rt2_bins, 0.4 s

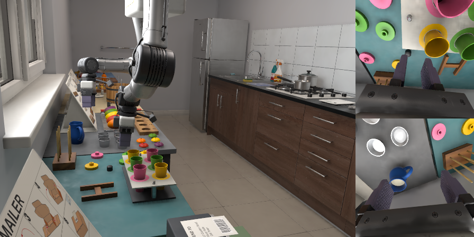R 244 -183 984, 1 15 -99, 18 97 15, 94. L 124 124 901, 9 0 -100, 10 99 1, 30. Base. Camera 265 1199 1262, -30 -92 -24, -95 30 4

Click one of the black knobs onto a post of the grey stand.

0 128 128 128 128 128 128 0 165 115 87 128 142 129 176 128 128 128
